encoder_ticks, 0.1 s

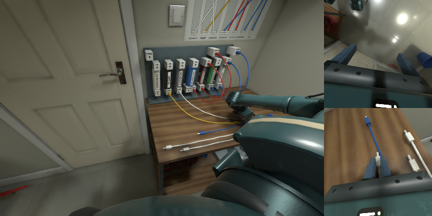R joints 90 100 -115 89 -135 85 121, 206 -743 21, -35 -66 -67, -88 48 -1, 14. L joints 152 89 -126 125 -74 110 -142, 301 379 209, 0 -1 -100, 1 100 -1, 110. Torso joints 319. Base. Head -34 38. Camera 101 -47 460, 65 -44 -61, -56 -83 0
3073,3183,740,3064,511,3020,3420,14,3774,3061,617,3470,1211,3302,435,110,319,0,0,2048,1662,2480

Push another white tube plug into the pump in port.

3072,3183,737,3062,513,3013,3421,0,3774,3059,617,3470,1213,3301,437,110,319,0,0,2048,1663,2479
